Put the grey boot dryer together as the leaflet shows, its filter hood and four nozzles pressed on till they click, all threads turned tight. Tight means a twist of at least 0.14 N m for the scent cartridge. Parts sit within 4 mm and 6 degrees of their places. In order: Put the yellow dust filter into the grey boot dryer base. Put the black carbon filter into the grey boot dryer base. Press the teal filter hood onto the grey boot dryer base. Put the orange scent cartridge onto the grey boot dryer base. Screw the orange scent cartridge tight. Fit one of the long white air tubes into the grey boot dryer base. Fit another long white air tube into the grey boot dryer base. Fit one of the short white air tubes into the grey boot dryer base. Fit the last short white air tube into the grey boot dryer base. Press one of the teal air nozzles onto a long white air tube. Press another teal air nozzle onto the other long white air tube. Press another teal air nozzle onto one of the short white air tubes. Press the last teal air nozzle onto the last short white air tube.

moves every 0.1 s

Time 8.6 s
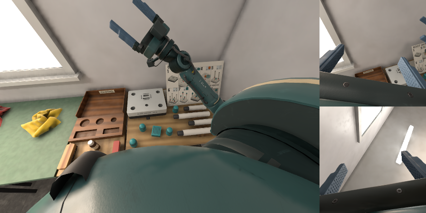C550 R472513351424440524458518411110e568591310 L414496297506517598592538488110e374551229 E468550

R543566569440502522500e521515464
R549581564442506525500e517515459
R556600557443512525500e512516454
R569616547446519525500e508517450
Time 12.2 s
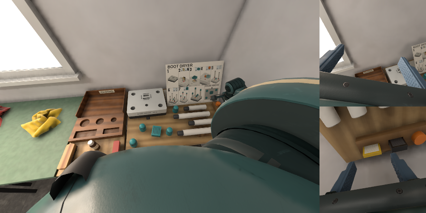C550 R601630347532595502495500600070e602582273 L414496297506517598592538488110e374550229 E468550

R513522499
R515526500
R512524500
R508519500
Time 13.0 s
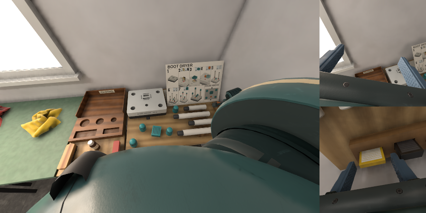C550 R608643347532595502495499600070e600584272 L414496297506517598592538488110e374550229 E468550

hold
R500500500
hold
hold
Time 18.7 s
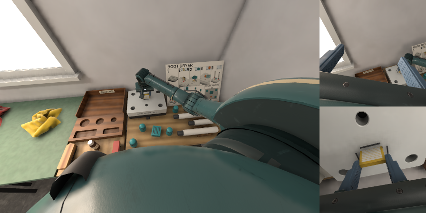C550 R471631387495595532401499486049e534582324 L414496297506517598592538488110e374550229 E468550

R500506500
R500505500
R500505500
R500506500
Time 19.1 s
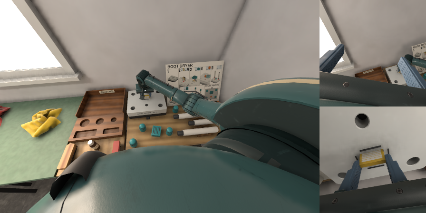C550 R471633387495595532401499486049e533583323 L414496297506517598592538488110e374550229 E468550

R500506500
R500505500
R501505500
R501505500
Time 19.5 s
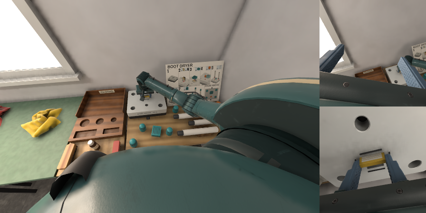C550 R471636387494595532401499486049e533583323 L414496297506517598592538488110e374550229 E468550

hold
hold
R500501500500500500511
hold
hold
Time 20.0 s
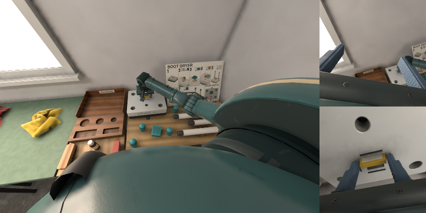C550 R471636387494595532401499486060e533584322 L414496297506517598592538488110e374550229 E468550

hold
R501496498
R502485495e509498503
R510478492500503500500e516499503
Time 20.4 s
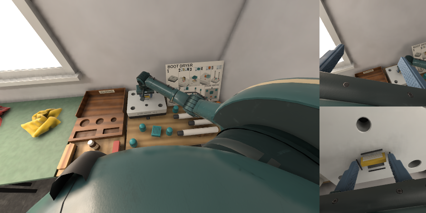C550 R471633385494595532401499486060e535583323 L414496297506517598592538488110e374550229 E468550

R528483491500511500500e526504498
R545492491500517500500e535507494
R552496492500518500500
R553498493500519500500
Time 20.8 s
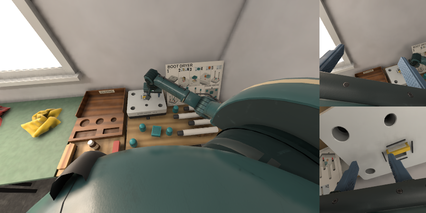C550 R488628382501594533400498507060e549586321 L414496297506517598592538488110e374550229 E468550

R553499493500519500500
R553499492500519499500
R553499492499519499500
R553499492499519500500
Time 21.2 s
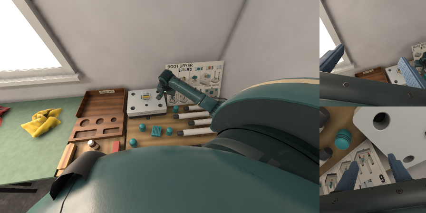C550 R512628378511595531407499536060e565587315 L414496297506517598592538488110e374550229 E468550

R553500492500519500500
R552500492500518499500
R552500492500518499500
R552500492500519500500e530491486
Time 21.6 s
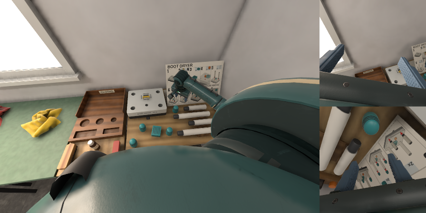C550 R535628375519595526421499561060e579585308 L414496297506517598592538488110e374550229 E468550

R552500492500519500500e529489486
R552500492500519500500
R551501492500519500500
R551501492500519499500
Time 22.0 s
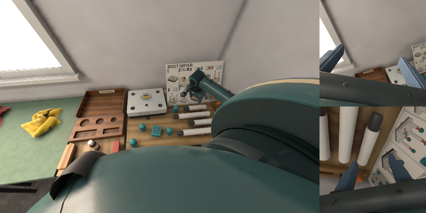C550 R556628372525595521439498580060e591581301 L414496297506517598592538488110e374550229 E468550

R552502492499518499500
R552502492499518500500
R552502492500519500500
R551503492500519499500
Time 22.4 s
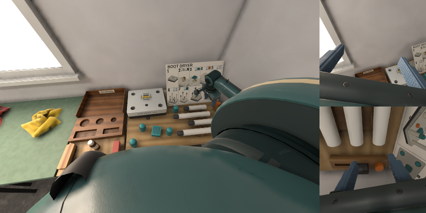C550 R582629367530595511468499595060e598578294 L414496297506517598592538488110e374550229 E468550

R548505492500518499500e509495489
R543506493500516499500
R533506495500512499500
R522506497500508500500
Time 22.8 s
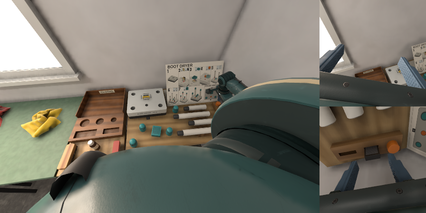C550 R600632364533594503492500600060e601577290 L414496297506517598592538488110e374551229 E468550

R511503499500504500500
hold
hold
hold
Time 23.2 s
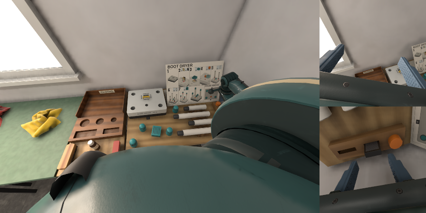C550 R603632364533595502495500600060e601577290 L414496297506517598592538488110e374551229 E468550

hold
hold
R499500501
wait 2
R503507500
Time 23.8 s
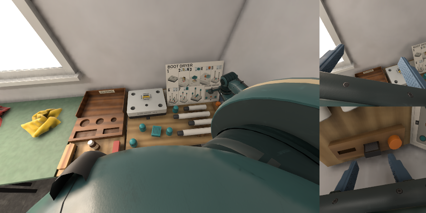C550 R603632364533594502495500600060e601577290 L414496297506517598592538488110e374550229 E468550

R506515500
R508520500
R508520501
R506516501
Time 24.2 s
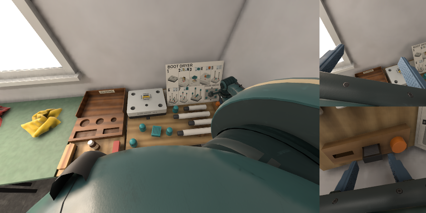C550 R606640365533594502495500600060e599579290 L414496297506517598592538488110e374550229 E468550

R504511500
R502506500
hold
R500500500
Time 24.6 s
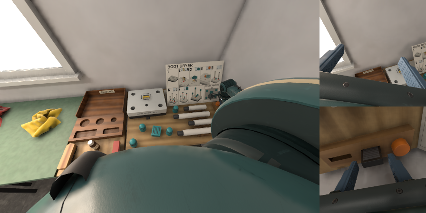C550 R607643365533594502495500600060e599580290 L414496297506517598592538488110e374550229 E468550

hold
R500500500500500500475
hold
hold
hold
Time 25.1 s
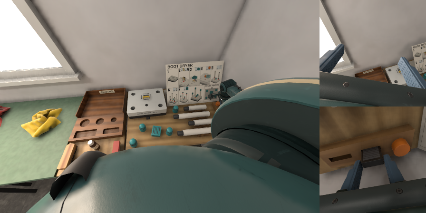C550 R607643365533594502495500600040e599580290 L414496297506517598592538488110e374551229 E468550

hold
hold
R500497500500500500495
R500486500
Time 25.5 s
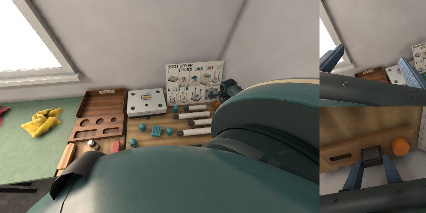C550 R607642364533594502495500600039e599580290 L414496297506517598592538488110e374551229 E468550

R496475501500498500500
R481473504499492499500
R464477507499487499500e502492508
R454481510500484500500
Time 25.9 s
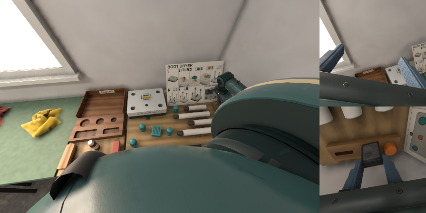C550 R596631367533594507481500598039e601577291 L414496298506517598592538488110e374551229 E468550

R451485511500483501500
R450488511500483501500
R450489511500483500500
R450490511500483500500
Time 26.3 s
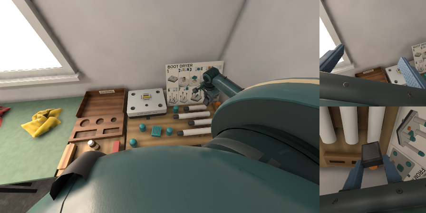C550 R574626372530594515456500590039e597577298 L414496297506517598592538488110e374551229 E468550

R450490511499482500500
R450491512499482501500
R450492512500483501500
R449492511500483500500
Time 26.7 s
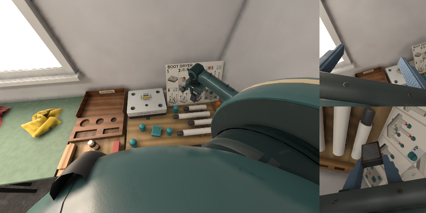C550 R552622377525594522433500574039e588579307 L414496297506517598592538488110e374551229 E468550

R449492511500483500500
R449493511500483501500
R449494511500483501500
R449494511500483500500
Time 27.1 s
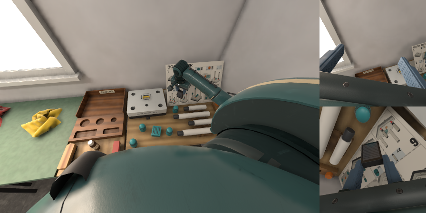C550 R529618382518594527416501554039e575581316 L414496297506517598592538488110e374551229 E468550

R448495511500483500500
R448495511500483501500
R449495511500483501500
R449497510500483500500
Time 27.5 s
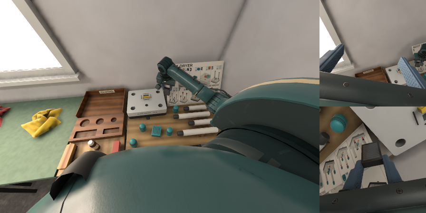C550 R506616387510595531405501530039e559581323 L414496297506517598592538488110e374551229 E468550

R448498510500482500500
R447499511500482501500
R448500511500483501500
R451503509500484500500
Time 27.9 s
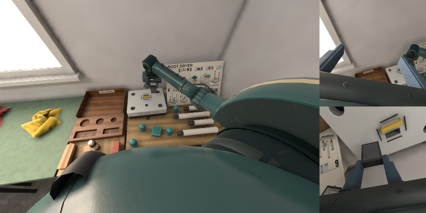C550 R482616391502595532400501504039e542578327 L414496297506517598592538488110e374551229 E468550

R455506508501485500500
R467510507501488501500
R479513504500491501500
R491509502
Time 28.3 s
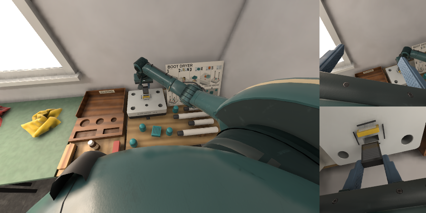C550 R469620394496595532401500487039e530575328 L414496297506517598592538488110e374551229 E468550

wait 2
R500500500500500500500
hold
R500501500
R501503500
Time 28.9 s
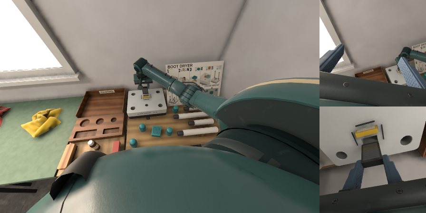C550 R469620394496595532401500487039e529575328 L414496297506517598592538488110e374551229 E468550

R501505500
R500505500500499501500
R500505499
R501505500
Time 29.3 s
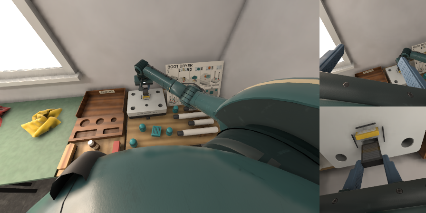C550 R469623394495595532401499486039e530576328 L414496297506517598592538488110e374551229 E468550

R500505500
R500506500
R500506500
R500506500
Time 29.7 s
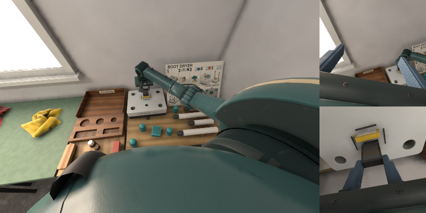C550 R470625394495595532401499486039e530577327 L414496297506517598592538488110e374551229 E468550

R500505500
R500505500
R500506500
R500506500
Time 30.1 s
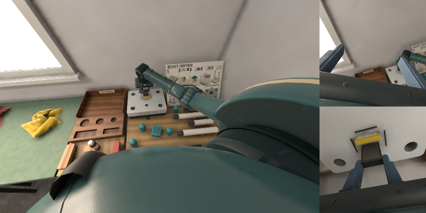C550 R470628394495595532401499486039e529577327 L414496297506517598592538488110e374551229 E468550

R500505500
R500505499
R500506499
R500506500
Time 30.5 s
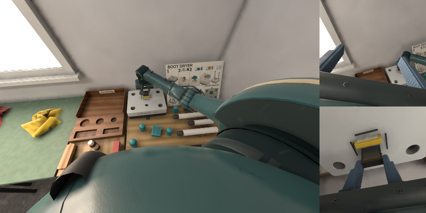C550 R470630394495595532401499486039e529578326 L414496297506517598592538488110e374551229 E468550

R500505500
R500505500
R500505500
R500505500
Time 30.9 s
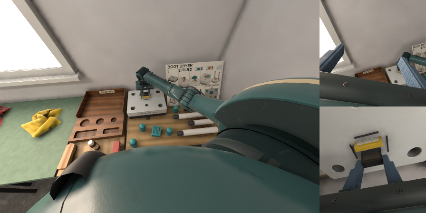C550 R470633394495595532401499486039e529578326 L414496297506517598592538488110e374551229 E468550

R500506500
R500506500
R500505500
R500505500
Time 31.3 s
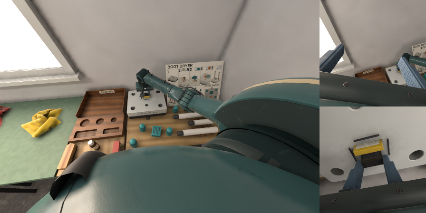C550 R470635394495595532401499486039e528579325 L414496297506517598592538488110e374551229 E468550

R500505500
R500504500
hold
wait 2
R500501500500500500510
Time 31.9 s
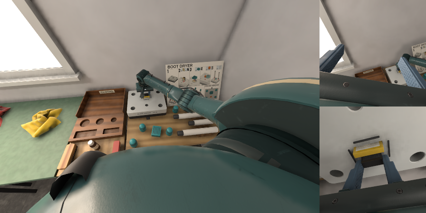C550 R469636394495594532401499486039e528579325 L414496297506517598592538488110e374551229 E468550

R500501500500500500506
hold
hold
R501495499
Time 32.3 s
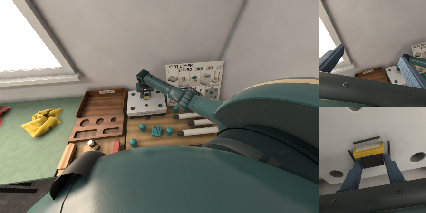C550 R470637394495595532401499486045e528579325 L414496297506517598592538488110e374551229 E468550

R502484494500499500500e512499504
R505478485500495500500
R511483471500485500500
R517491459500477500500
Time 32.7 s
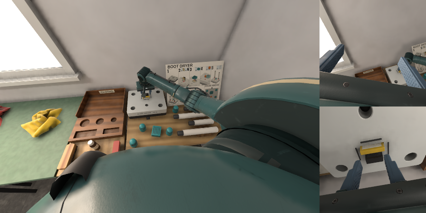C550 R471630389492594532402499480045e538581325 L414496297506517598592538488110e374551229 E468550

R519496453500473499500
R519500452500473499500
R519503451500473499500
R519505451500473500500
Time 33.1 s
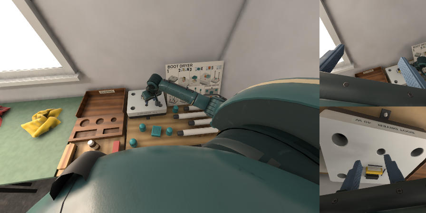C550 R481629366480594527421500439045e560585319 L414496297506517598592538488110e374551229 E468550

R519507452499472500500
R519510452499472499500
R518513452500473499500
R517515454500474500500
